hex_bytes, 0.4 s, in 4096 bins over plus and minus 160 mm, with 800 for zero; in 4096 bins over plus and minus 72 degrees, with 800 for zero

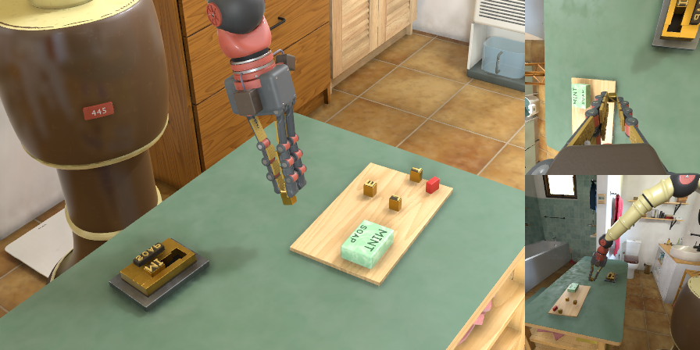R -11 684 945, 20 95 -24, -84 30 46, 17. Camera 1592, -4 58 81, 100 7 0

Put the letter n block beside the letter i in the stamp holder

C18ABB7B27D284389FE67
